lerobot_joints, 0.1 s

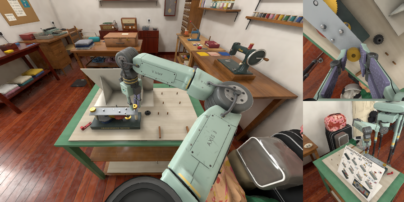R joints 57 104 -75 111 -71 98 20, 660 8 914, 0 0 -100, 61 -79 0, 26. Torso joints 579. Camera 238 -14 1315, 73 -12 -67, -16 -99 0
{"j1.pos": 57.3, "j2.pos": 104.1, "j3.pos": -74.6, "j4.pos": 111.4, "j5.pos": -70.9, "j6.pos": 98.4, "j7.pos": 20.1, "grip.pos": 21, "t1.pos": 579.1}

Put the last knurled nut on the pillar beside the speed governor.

{"j1.pos": 57.4, "j2.pos": 104.0, "j3.pos": -74.8, "j4.pos": 111.6, "j5.pos": -71.1, "j6.pos": 98.3, "j7.pos": 20.1, "grip.pos": 15, "t1.pos": 579.1}
